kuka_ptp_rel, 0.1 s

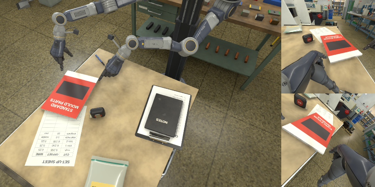R joints 38 83 -53 15 77 -66 -43, 680 -486 39, -4 3 -100, 98 20 -4, 70, tips 15 -12 123, 15 101 125, 6 44 75, -10 40 67, -21 39 59. L joints -22 69 -57 43 24 -52 91, 629 -251 38, 10 -60 -79, -98 -20 4, 72, tips 15 13 123, 15 -106 124, 6 -44 75, -10 -40 67, -21 -39 59. Torso joints 663. Camera 1102 230 778, -50 -25 -83, -48 88 2

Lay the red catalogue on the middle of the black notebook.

R: PTP_REL {A1 0.11, A2 -0.06, A3 0.01, A4 0.13, A5 -0.01, A6 0.08, A7 -0.08}
R: GRIP(70.2)
L: PTP_REL {A1 -0.10, A2 0.03, A3 0.01, A4 -0.18, A5 0.00, A6 0.08, A7 0.00}
